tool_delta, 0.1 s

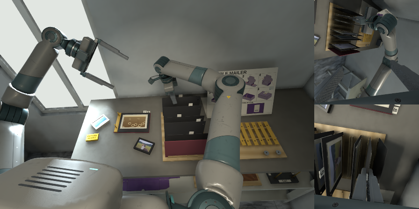R 57 734 688, 24 97 -4, -2 4 100, 4. L -190 416 568, 83 54 -16, 55 -72 41, 127. Base. Camera 907, -5 74 67, 100 6 0

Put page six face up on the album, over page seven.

R497501429500500500496 L512500531499499501500 B500500500
